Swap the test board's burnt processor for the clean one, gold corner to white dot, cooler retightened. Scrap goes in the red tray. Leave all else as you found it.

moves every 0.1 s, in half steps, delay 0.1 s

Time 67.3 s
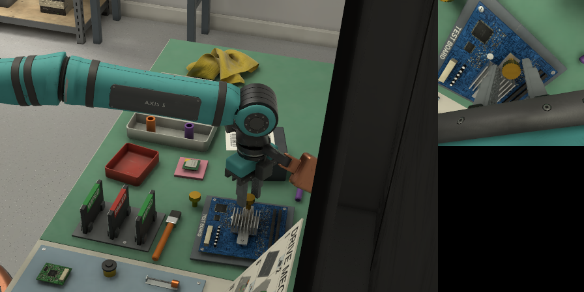C536 R523747537500600500585500553034

R497496499500654500500
R497496499498654501500
R497498499498646501500
R497498499498608501500
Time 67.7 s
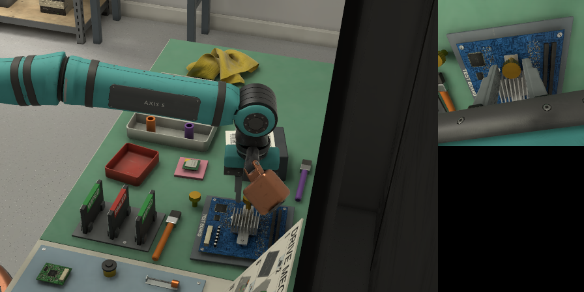C536 R523747537500600500597500474034

R497498499500564500500
hold
R497496499500508500466
hold
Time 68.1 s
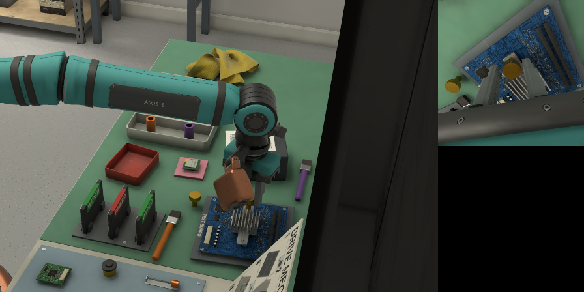C536 R523747537500600500585500448032

hold
hold
R497498499500492500500
R497496499500454500500
R497496499500408500500
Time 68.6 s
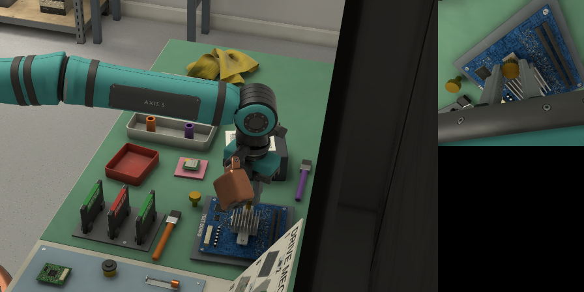C536 R523747537500600500586500450024

R497496499500370500500
R497496499500354500500
R497496499500348500500
R497496499500346500500
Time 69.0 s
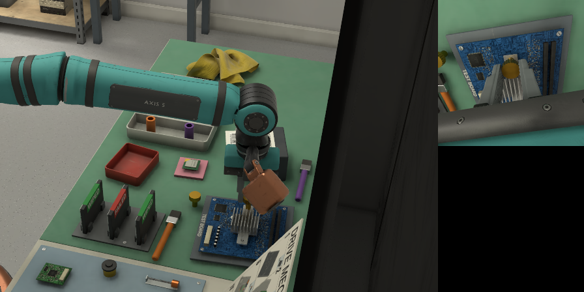C536 R523747537500600500599500512024

R497496499500346500500
R497496499500344500500
R497496499500344500500
R497496499500344500500
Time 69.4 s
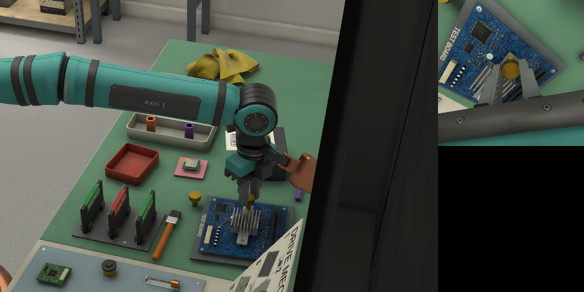C536 R523747537500600500558500582024

R497496499500346500500
R497496499500346500500
R497496499500346500500
R497496499500344500500
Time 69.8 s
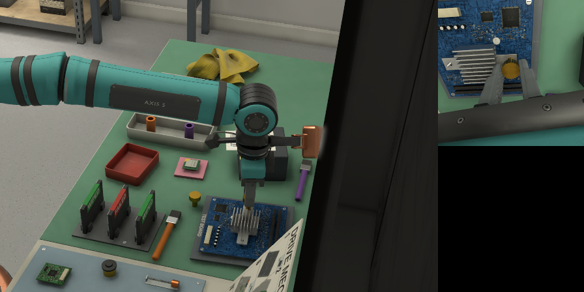C536 R523747537500600500478500598024

R497496499500344500500
R497496499500344500500
R497496499500346500500
R497496499500346500500
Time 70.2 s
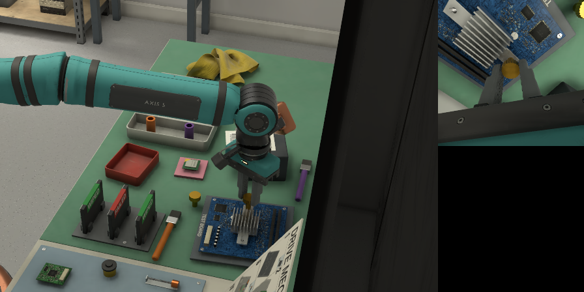C536 R523747537500600500413500549024

R497496499500346500500
R497496499500344500500
R497496499500344500500
R497496499500344500500
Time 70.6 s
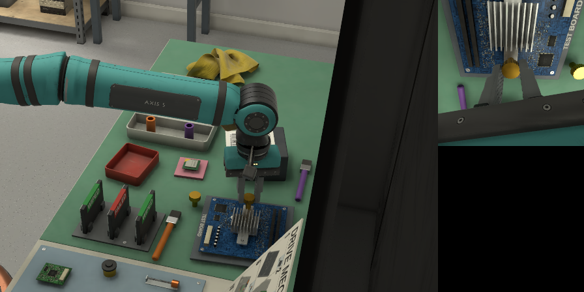C536 R523747537500600500405500469024

R499496498500346500500
R499496498500354500500
R499498498500392500500
R499498498500436500500
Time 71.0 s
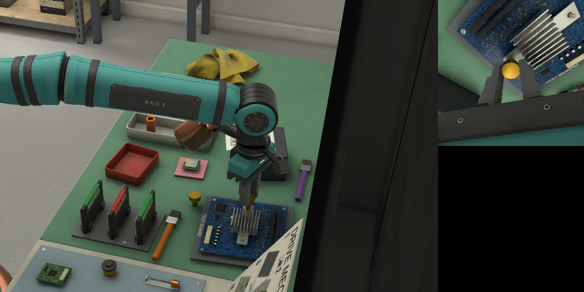C536 R523747537500600500457500410024

hold
hold
hold
hold
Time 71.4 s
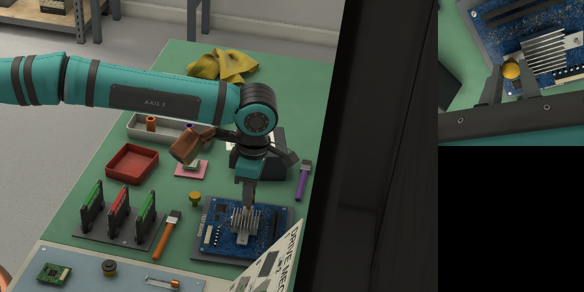C536 R523747537500600500475500403024

R497498499500500500510
R497498499500500500509
hold
R497496499
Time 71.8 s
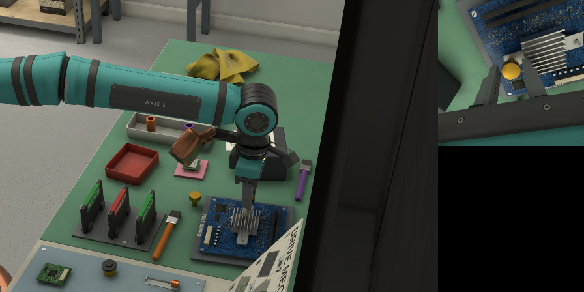C536 R523747537500600500476500403033

R497496499500508500500
R497496499500548500500
R497496499500592500500
R497496499500630500500
R497496499501646497500
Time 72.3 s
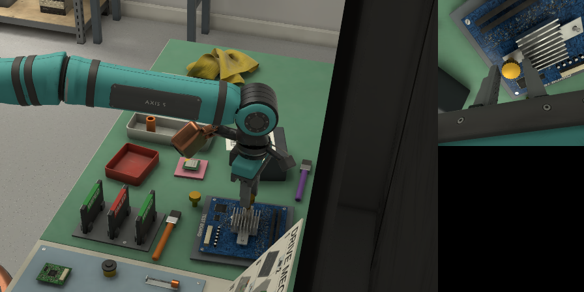C536 R523747538499600500451499413033

R498498496501652497500
R496498497501654497500
R498496496502656499500
R497496499502656499500
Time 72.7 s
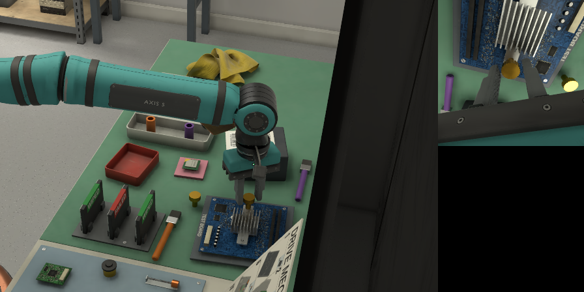C536 R523747537500600500401500486033

R497496499500656500500
R497498499500654500500
R497498499500654500500
R497498499499654498500
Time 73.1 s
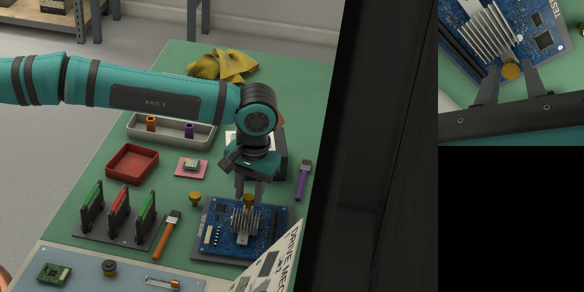C536 R523747537499600500423500564033

R497496499499656498500
R497496499499656498500
R497496499499656498500
R497496499499654498500
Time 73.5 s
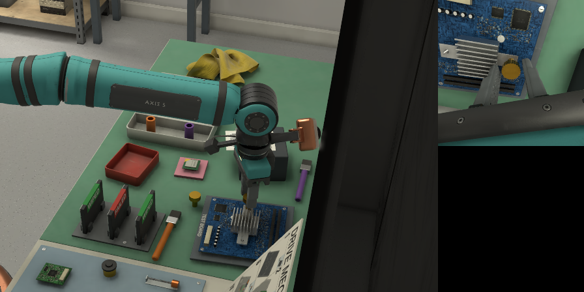C536 R523747537499600500497500600033

R497496499499654498500
R497496499499654498500
R499498498500656500500
R499498498500656500500
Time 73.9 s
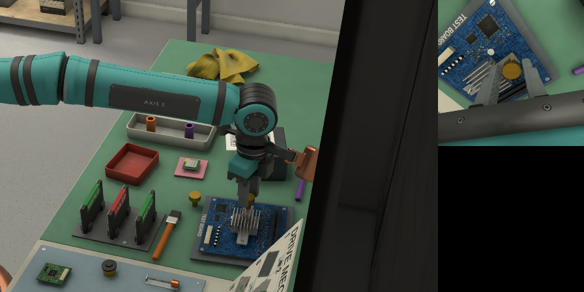C536 R523747537500600500572500570033

R499498498500656500500
R497496499500654500500
R497496499498654501500
R497496499498646501500
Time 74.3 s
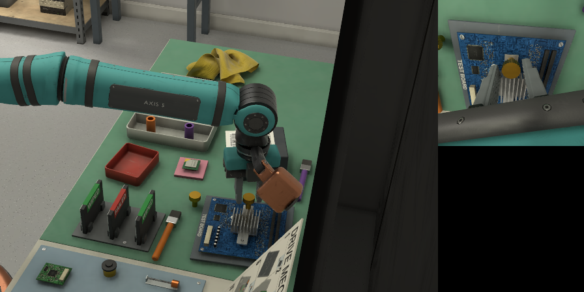C536 R523747537500600500600500494033

R497498499498608501500
R497498499500564500500
hold
R497496499500508500467
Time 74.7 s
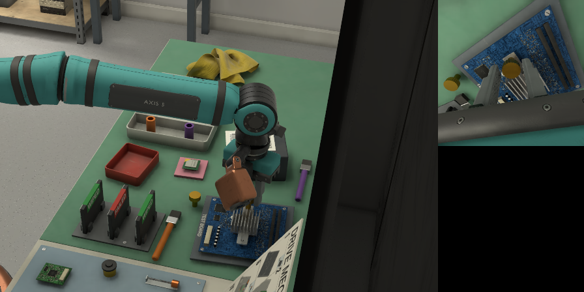C536 R523747537500600500586500450033

hold
hold
hold
R497498499500492500500
R497498499500454500500
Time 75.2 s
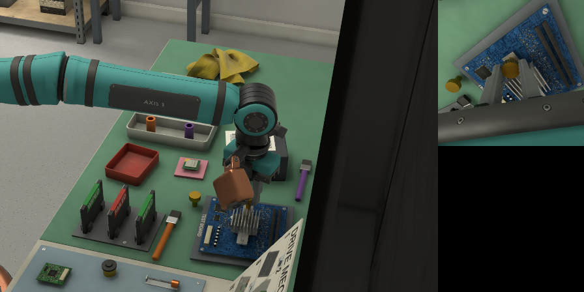C536 R523747537500600500585500448024

R497498499500408500500
R497498499500370500500
R497498499500352500500
R497498499500346500500
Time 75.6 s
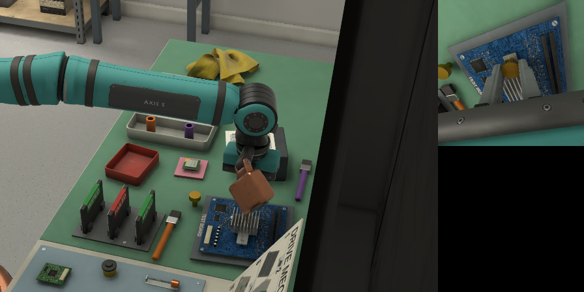C536 R523747537500600500600500492024

R497498499500346500500
R497498499500346500500
R497498499500344500500
R497498499500344500500
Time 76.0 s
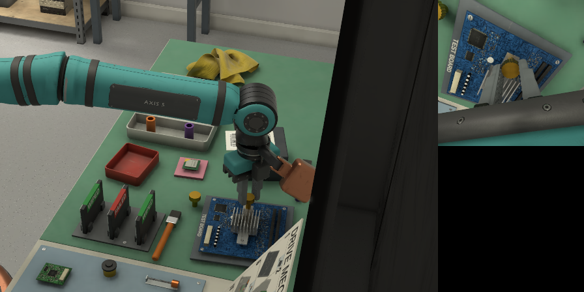C536 R523747537500600500574500567024

R496498500500344500500
R496498500500344500500
R496498500500344500500
R495498498500344500500
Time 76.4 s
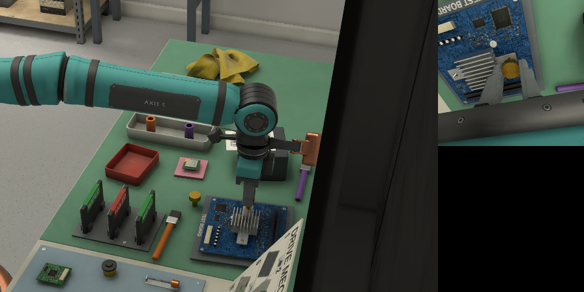C536 R523747537500600500510500600024

R496498497500344500500
R496498497500344500500
R496498497498344501500
R496498497500344500500
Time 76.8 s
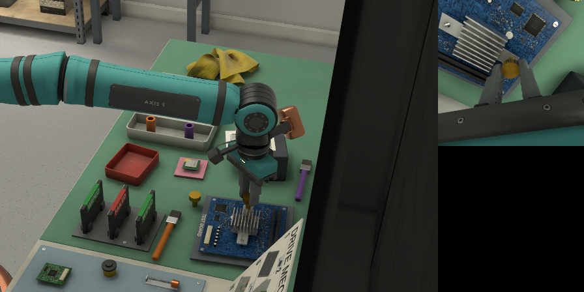C536 R523747538500600500426500567024

R496498497500344500500
R496498497500344500500
R496498497500344500500
R496498497500344500500
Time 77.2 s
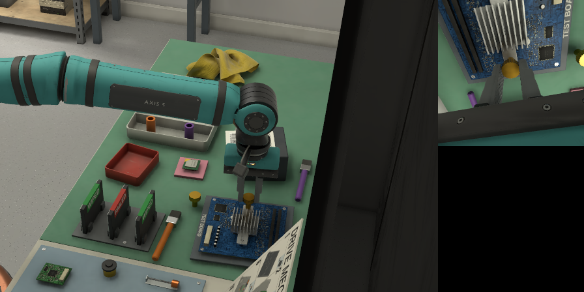C536 R523747538500600500401500489024

R498498496500344500500
R498498496500346500500
R498498496499354498500
R499498498499392498500
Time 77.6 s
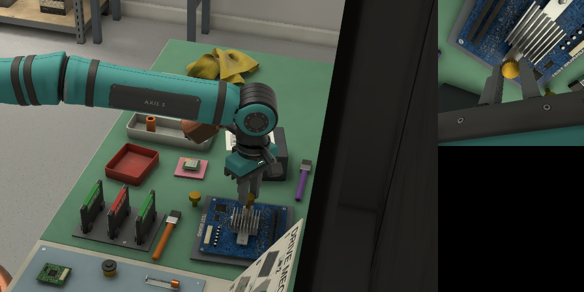C536 R523747538500600500441500419024

R499498498499436498500
hold
hold
hold
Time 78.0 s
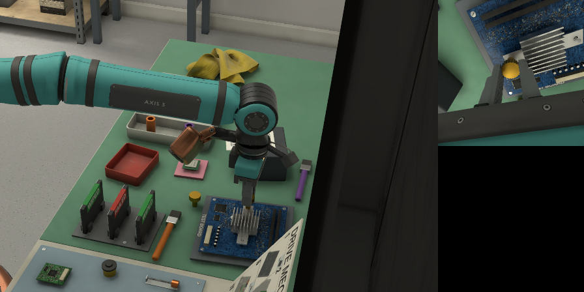C536 R523747537500600500475500403024

hold
R499498498500500500510
hold
hold
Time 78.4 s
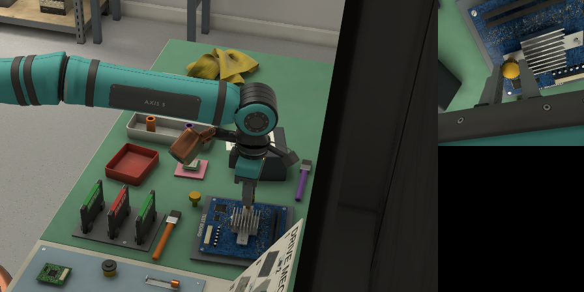C536 R523747537499600500476500403034

hold
R497494499499508498500
R497496499499548498500
R497496499499592498500
